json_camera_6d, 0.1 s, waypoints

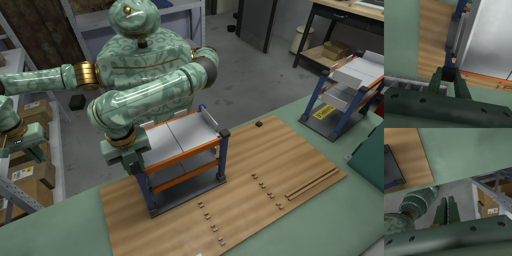R -489 98 666, 5 70 71, -90 35 -27, 4. L -160 113 586, 5 71 71, 90 -34 28, 26. Base. Camera 813, -5 -70 -71
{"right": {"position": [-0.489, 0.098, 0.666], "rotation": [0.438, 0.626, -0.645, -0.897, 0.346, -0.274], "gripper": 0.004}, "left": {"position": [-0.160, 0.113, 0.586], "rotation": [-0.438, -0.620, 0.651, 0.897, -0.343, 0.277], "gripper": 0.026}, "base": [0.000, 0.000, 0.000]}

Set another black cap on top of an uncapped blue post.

{"right": {"position": [-0.488, 0.097, 0.666], "rotation": [0.438, 0.622, -0.649, -0.898, 0.341, -0.279], "gripper": 0.007}, "left": {"position": [-0.160, 0.115, 0.588], "rotation": [-0.440, -0.627, 0.643, 0.897, -0.342, 0.280], "gripper": 0.000}, "base": [0.000, 0.000, 0.000]}
